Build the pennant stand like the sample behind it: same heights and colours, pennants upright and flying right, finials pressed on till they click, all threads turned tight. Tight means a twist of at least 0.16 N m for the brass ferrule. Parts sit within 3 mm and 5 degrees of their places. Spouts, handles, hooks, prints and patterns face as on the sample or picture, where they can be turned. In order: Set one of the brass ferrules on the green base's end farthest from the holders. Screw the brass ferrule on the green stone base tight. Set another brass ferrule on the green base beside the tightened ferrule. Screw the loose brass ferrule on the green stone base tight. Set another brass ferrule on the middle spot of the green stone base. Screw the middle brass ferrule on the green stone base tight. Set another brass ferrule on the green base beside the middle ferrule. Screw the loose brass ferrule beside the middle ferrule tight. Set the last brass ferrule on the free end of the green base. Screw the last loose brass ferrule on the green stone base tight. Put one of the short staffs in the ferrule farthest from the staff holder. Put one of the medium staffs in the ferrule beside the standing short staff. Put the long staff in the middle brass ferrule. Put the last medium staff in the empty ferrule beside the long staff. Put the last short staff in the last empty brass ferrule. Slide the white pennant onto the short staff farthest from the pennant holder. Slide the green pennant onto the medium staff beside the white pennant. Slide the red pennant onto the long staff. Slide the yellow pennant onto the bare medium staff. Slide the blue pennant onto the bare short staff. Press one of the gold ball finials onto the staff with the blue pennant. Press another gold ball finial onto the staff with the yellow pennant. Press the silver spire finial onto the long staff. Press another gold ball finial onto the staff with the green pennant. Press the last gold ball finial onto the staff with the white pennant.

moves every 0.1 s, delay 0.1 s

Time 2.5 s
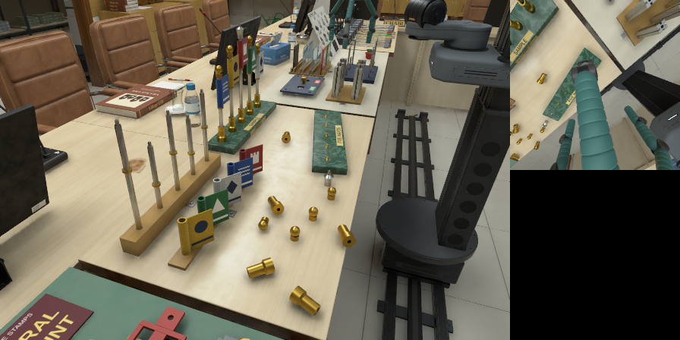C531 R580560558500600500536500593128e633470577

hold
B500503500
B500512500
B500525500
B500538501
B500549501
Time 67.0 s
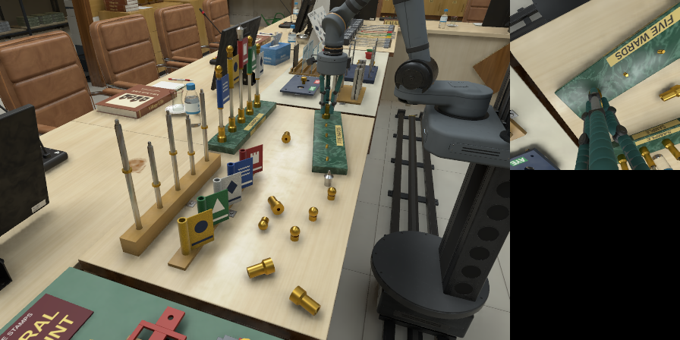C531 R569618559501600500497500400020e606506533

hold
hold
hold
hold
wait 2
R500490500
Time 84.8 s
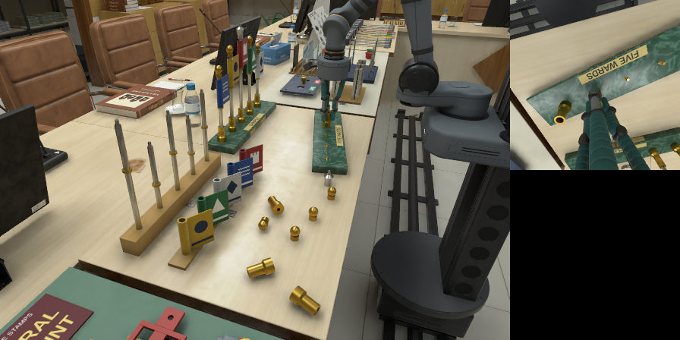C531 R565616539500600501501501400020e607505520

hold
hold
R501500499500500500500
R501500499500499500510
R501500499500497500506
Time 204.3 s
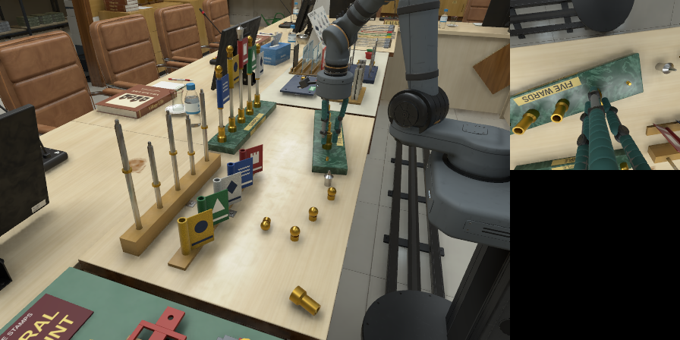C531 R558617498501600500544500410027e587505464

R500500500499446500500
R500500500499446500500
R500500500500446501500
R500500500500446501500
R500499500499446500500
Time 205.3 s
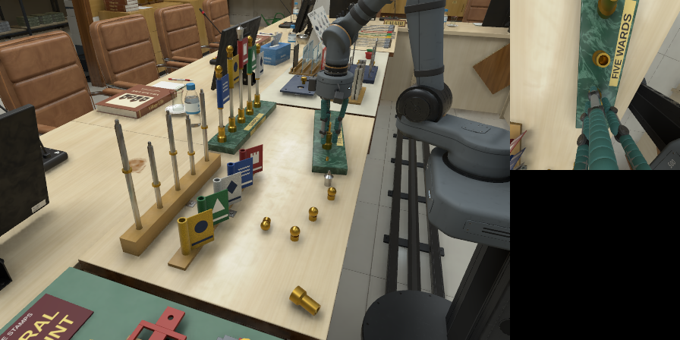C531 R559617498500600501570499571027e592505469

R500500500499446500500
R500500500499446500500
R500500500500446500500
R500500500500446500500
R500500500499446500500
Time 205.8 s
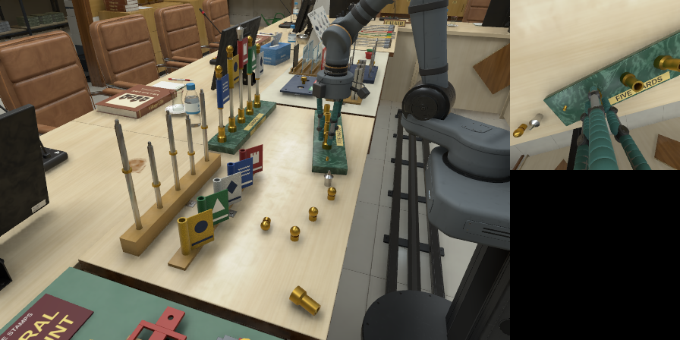C531 R558617498500600500468500595027e596505473

R500500500499446500500
R500500500500446500500
R500500500500446500500
R500500500500447500500
R500500500500455500500
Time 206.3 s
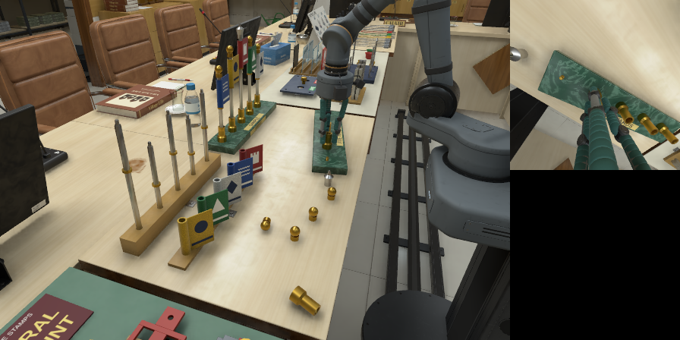C531 R558617498500600500403500525027e598506475

R500500500500465500500
R500500500500480500500
hold
hold
R500500500500503500485
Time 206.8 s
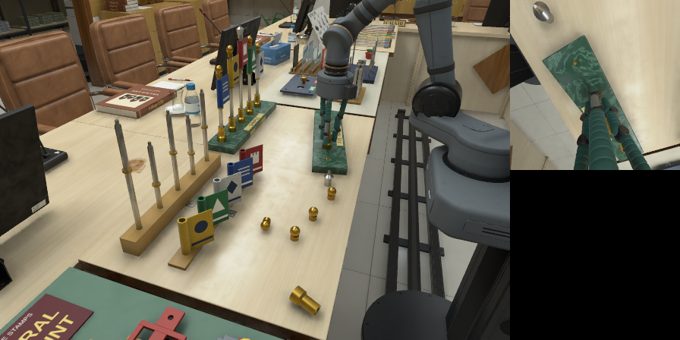C531 R558617498500600500400500492027e598506476

R500500500500508500500
R500500500500518500500
R500500500500528500500
R500500500500540500500
R500500500500549500500
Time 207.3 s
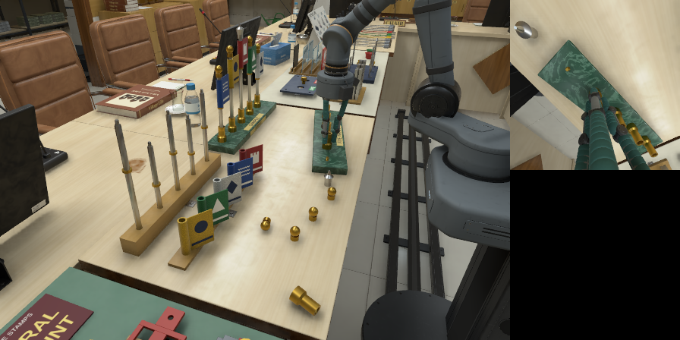C531 R559617498500600500403500524021e598506475

R500500500500553500500
R500500500500553500500
R500500500500553500500
R500500500500554500500
R500500500500554500500
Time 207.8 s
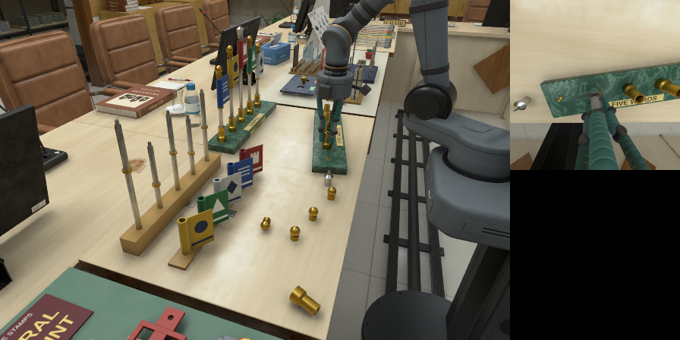C531 R559617498500600500475500597020e595505473

R500500500501554500500
R500500500501554500500
R500500500501554500500
R500500500501554500500
R500500500501553500500
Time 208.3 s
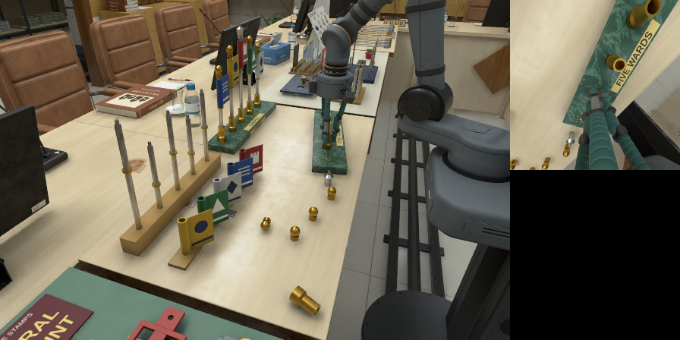C531 R558617498500600500560500580020e593505471

R500500500501553500500
R500500500501554500500e497500497
R500500500501554500500
R500500500500553500500
R500500500501554500500
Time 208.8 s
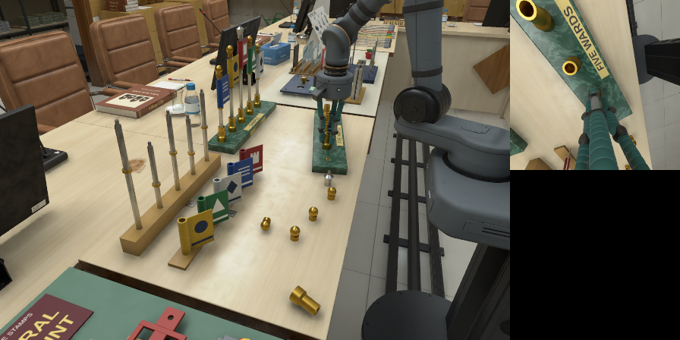C531 R558617498500600500599500484020e590505468

R500500500501554500500
R500500500501554500500
R500500500501553500500
R500500500501548500500
R500500500501542500500
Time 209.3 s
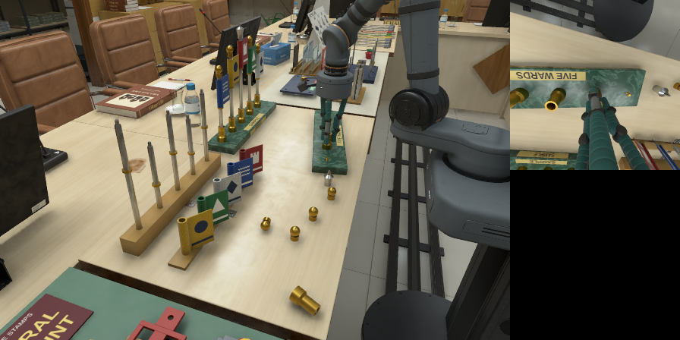C531 R558617498500600500543500410020e587505465

R500500500500535500500
R500500500500530500500
R500500500500526500500
R500500500500522500500
R500500500500519500500
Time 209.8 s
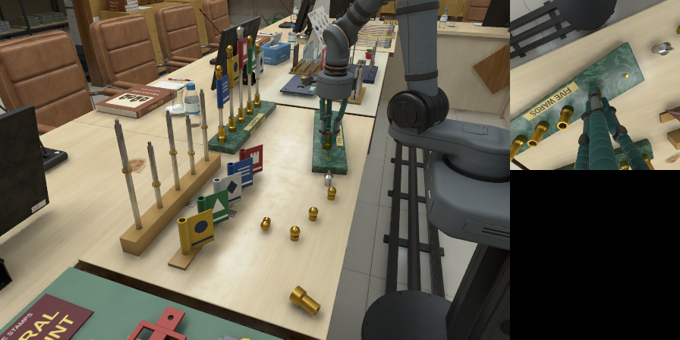C531 R559617498500600500493500400021e586505463

R500500500500517500500
R500500500500514500500
R500500500500510499500
R500500500500507499500
R500500500500506500500
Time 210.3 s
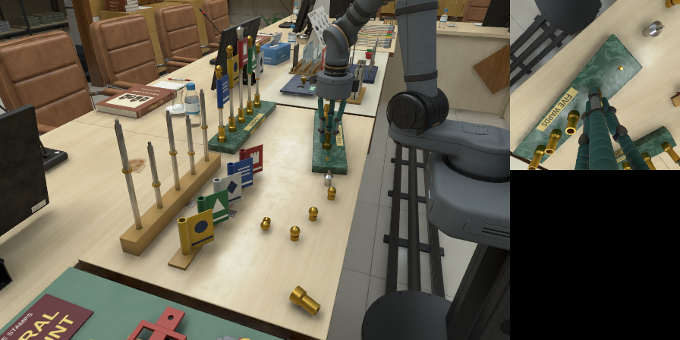C531 R558617498500600500472500404021e585505462

R500500500500504500500
R500500500500503500500
R500500500500503500500
hold
R500500500500501500500
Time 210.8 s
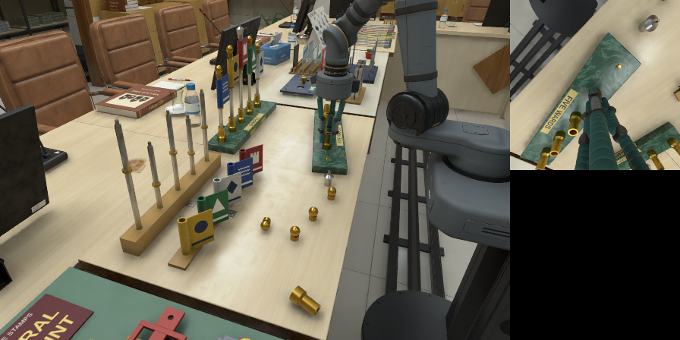C531 R558617498500600500466500406020e585505462

hold
hold
R500500500500502500500
R500500500500503500500
R500500500500504500500
R500500500500504500500
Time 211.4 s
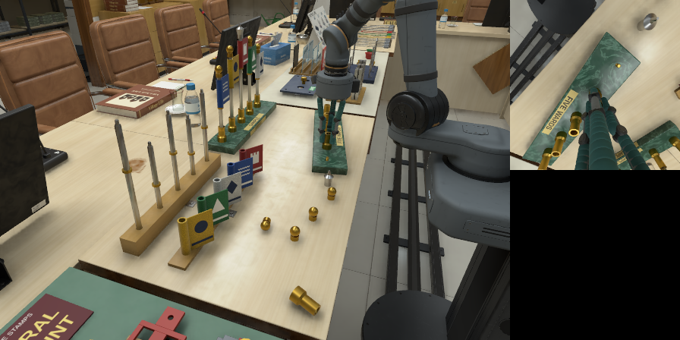C531 R558617498500600500463500407020e585505462

R500500500500504500500
R500500500500503500500
R500500500500502500500
hold
hold
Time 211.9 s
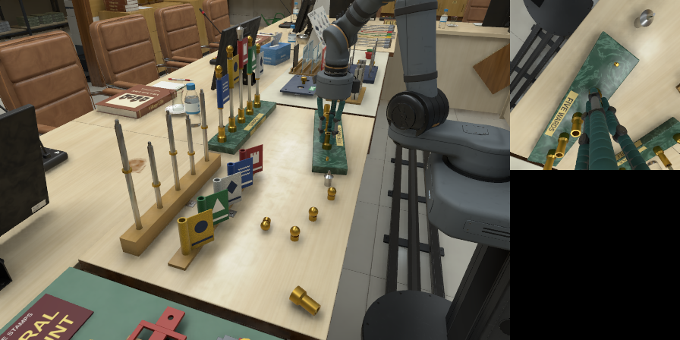C531 R558617498500600500459500409020e584505462

R500500500500502500500
R500500500500504500500
R500500500500505500500
R500500500500504500500
R500500500500504500500
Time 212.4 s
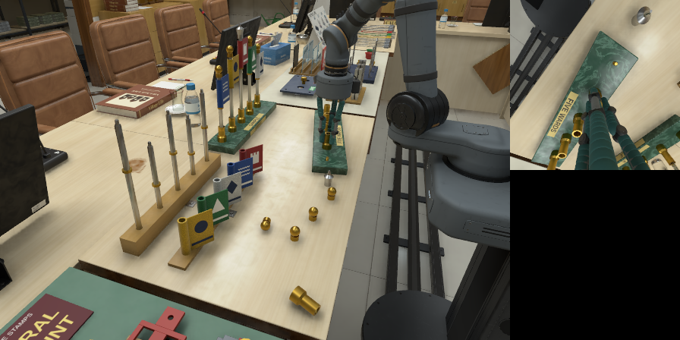C531 R558617498500600500455500411020e584505462

hold
R500500500500502500500
hold
hold
R500500500500501500515
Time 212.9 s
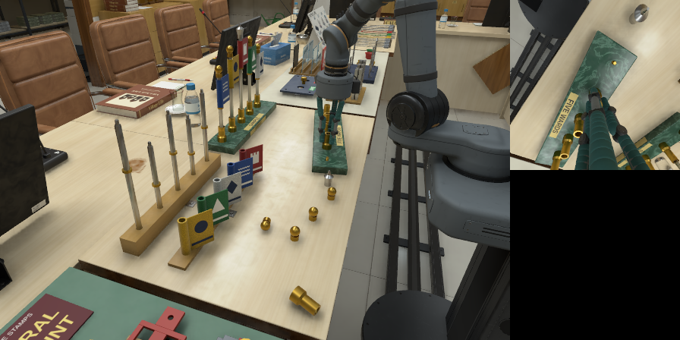C531 R558617498500600500452500412020e584505462

hold
hold
hold
hold
hold
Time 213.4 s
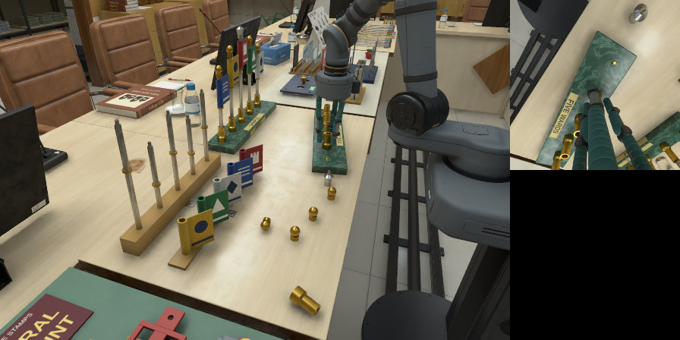C531 R558617498500600500452500413035e584505462

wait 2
R500491500
R500480500500499500506
R500467500500496500500
R500461498500492500500
R498467491500487500500
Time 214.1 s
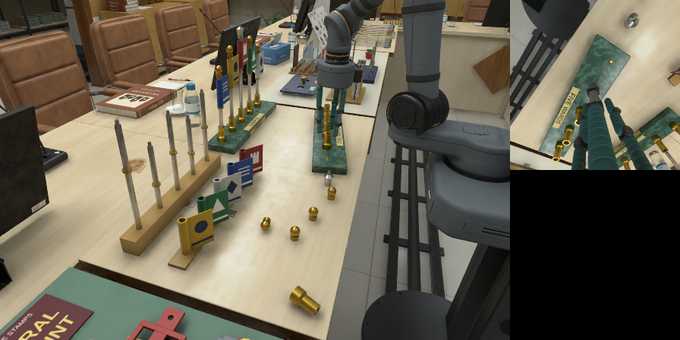C531 R558607498500600500455500411041e587504458

R496479480500483499500
R494492468500481499500
R492501460499481499500
R491505457499481500500
R491505457499481500500e509500481
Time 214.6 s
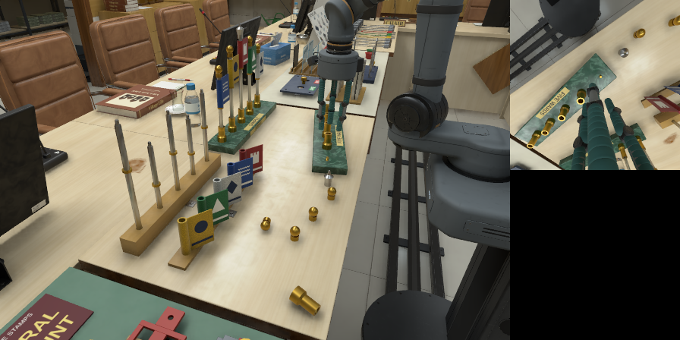C531 R555601481500600500489500401041e594503444

R492505457500481500500
R492505457499481500500
R492505457499481500500
R491504458499481500500
R491504457499481500500
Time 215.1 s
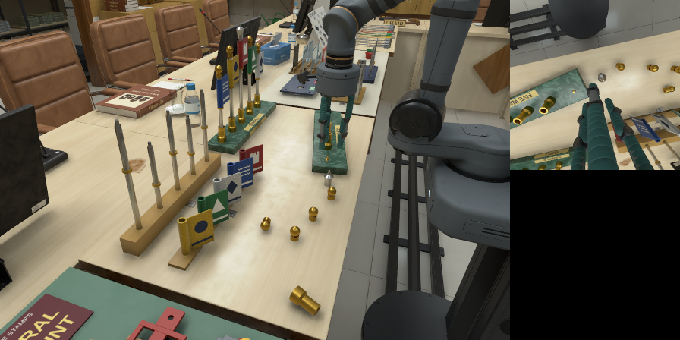C531 R550603458500600501524501403041e597503434

R492505457499482500500
R492505457499482500500
R492504457499481500500
R491504457499481500500
R491505458499481500500
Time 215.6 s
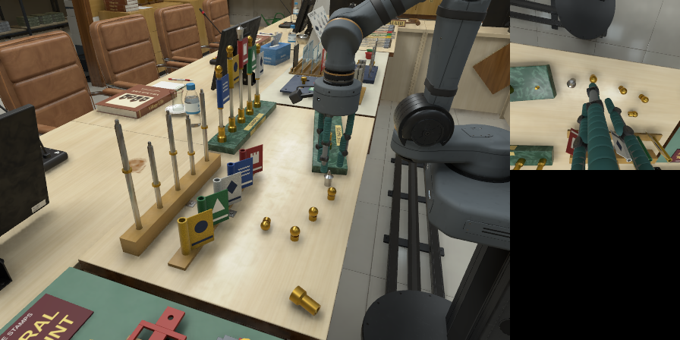C531 R546605437501600501553500415041e597503429

R491505458499481501500
R492505457499482501500
R492504457499482500500
R491504457500481500500
R491505457499481500500
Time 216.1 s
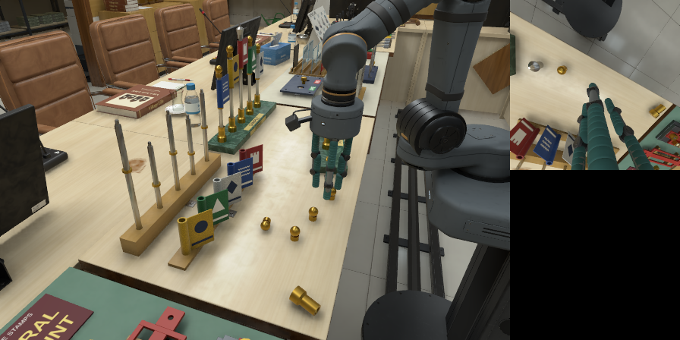C531 R542608414501600501579500439041e591503422

R492505457499481500500
R492505457499481501500
R491505457499481501500
R491504457499482500500
R491504458499482500500
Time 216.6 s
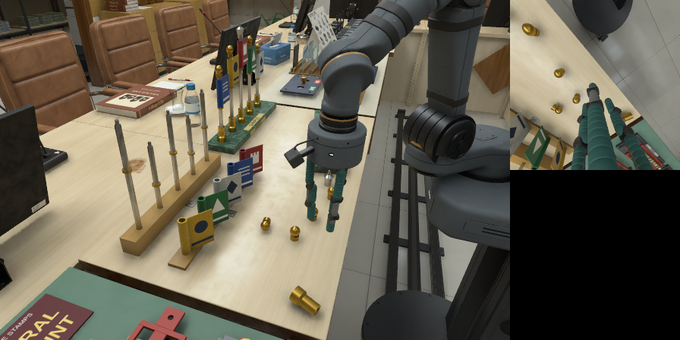C531 R537611389501600501596500474041e581504408

R492505458499481500500
R492505457499481501500
R491505457499481501500
R491504458499482500500
R492504459499482500500
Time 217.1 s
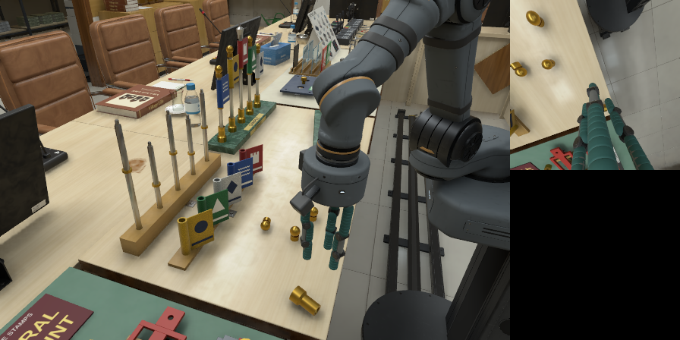C531 R532613368501600501600499505041e574508397

R493504462499483500500
R494504469499486501500
R495503479499491501500
R498501489499495500500
R499500496
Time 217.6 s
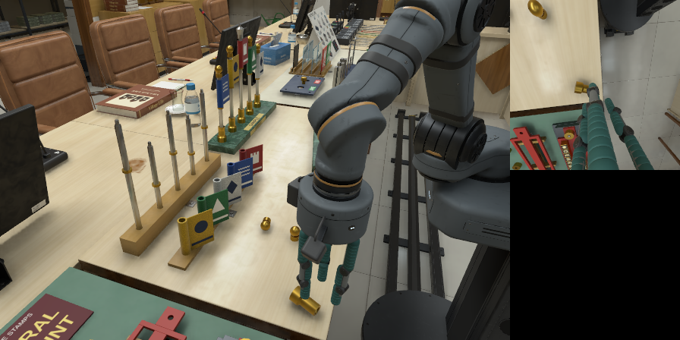C531 R529615352501600501596499529041e569513386

hold
hold
hold
R500504500
R500510499500501501500
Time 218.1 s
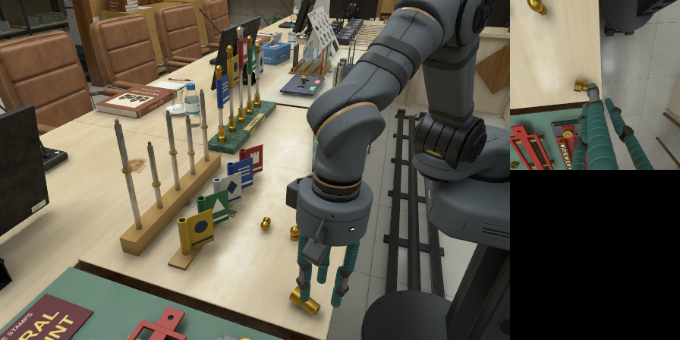C531 R529616352501600500595499530041e568514385

R500517499
R500522499500501501500
R500522500
R500518500
R500513500
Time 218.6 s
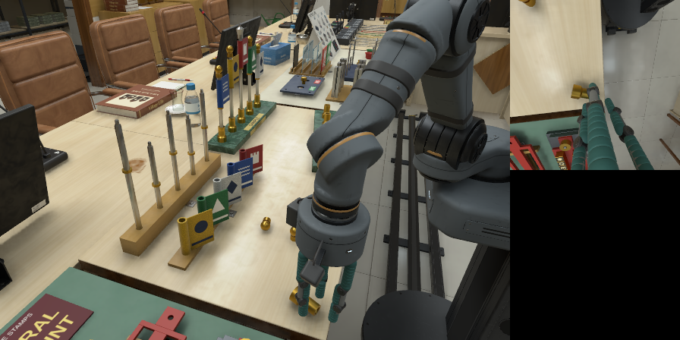C531 R529625351500600500596500529041e566516382

R500509500
R500505500
hold
hold
R500499500500500500484
hold
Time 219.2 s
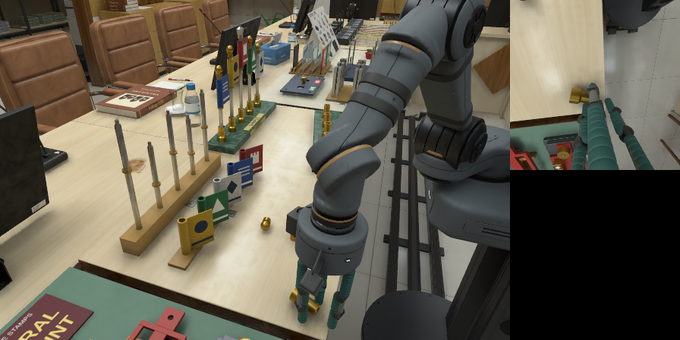C531 R529628351499600500596501529041e564518381

R499500500
hold
hold
hold
R499498501
R499495501
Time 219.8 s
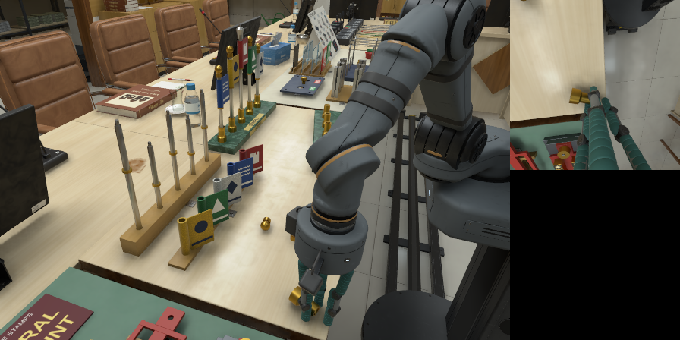C531 R529628351499600500596501529027e564517381

R498492502
R497490503
R494489505498500498500
R493489507496500496500
R491490509494501493500
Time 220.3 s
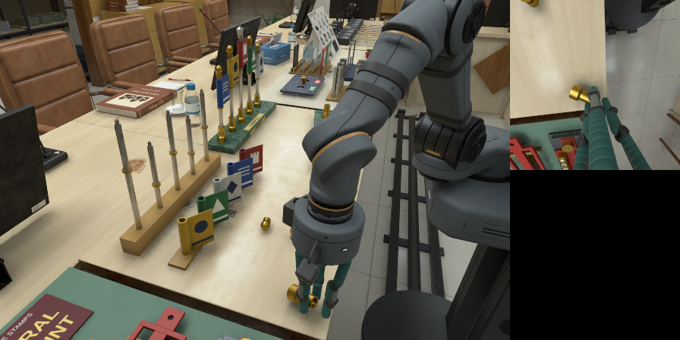C531 R527623353501600498596499529027e563516386

R490491510492501491500
R489493510491500491500
R489495511492500491500
R490498510493500492500
R490500509494500493500
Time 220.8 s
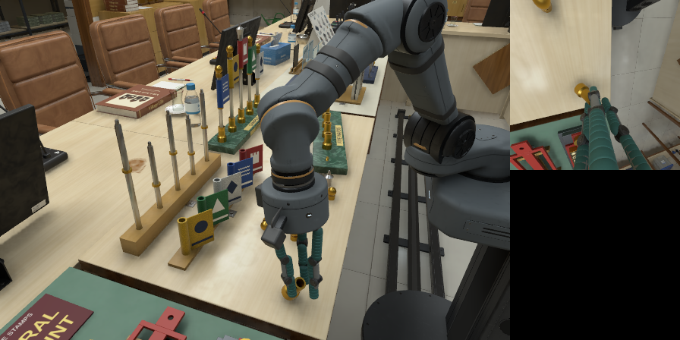C531 R521619358516597484595489529027e553519395

R492501507496500496500
R494501506498500498513
R498501503499500499500
R499501501
hold
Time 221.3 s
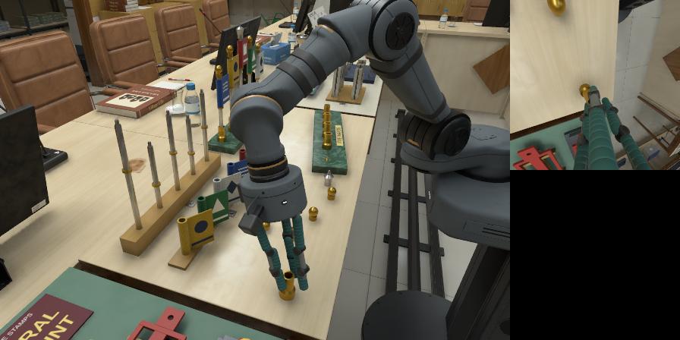C531 R518620361522595479594485530031e549522398

hold
hold
hold
R499501500502500502500
R499502501504500504500
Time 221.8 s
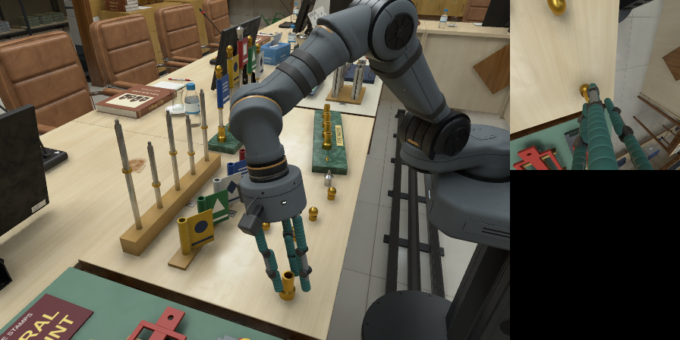C531 R518620362521596480594485530040e550521398

R499504501507500507500
R498506502509500510500
R497505502510500511500
R497505502509500510500
R498504502508500508500
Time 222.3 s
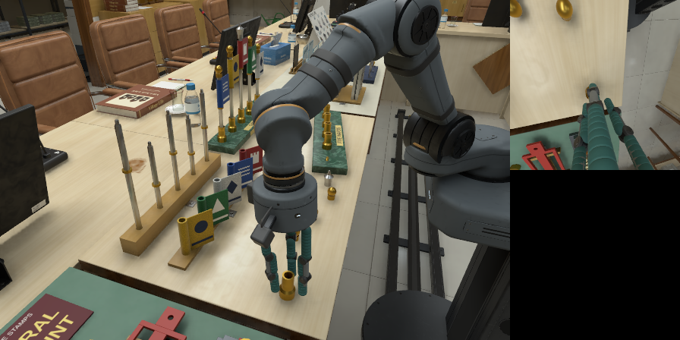C531 R517622362505600494596496528040e556518392

R499503502506500506500
hold
R499500500501500501500
hold
hold
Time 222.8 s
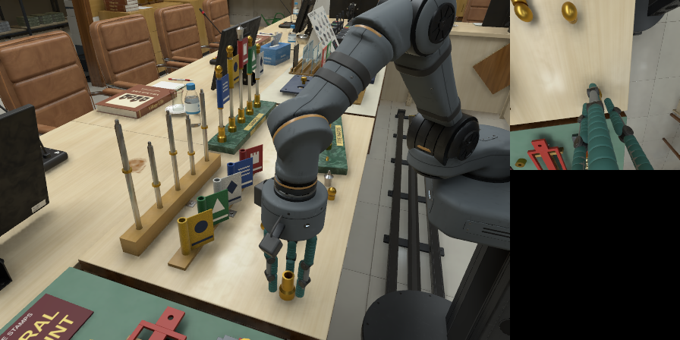C531 R516623363500600500596500528040e558518390

hold
hold
R500501500500500500473
hold
hold
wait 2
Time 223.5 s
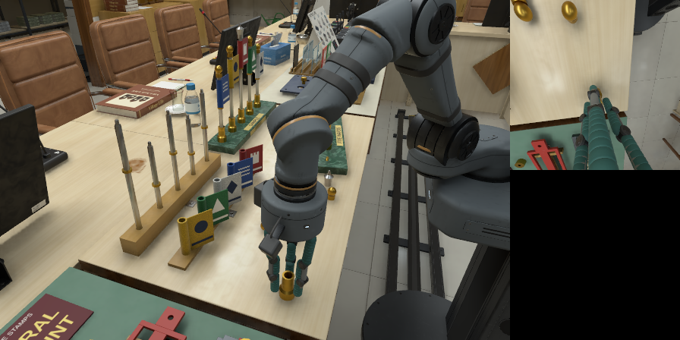C531 R517623363500600500596500528023e558518390

hold
hold
hold
R499500500500500500490
hold
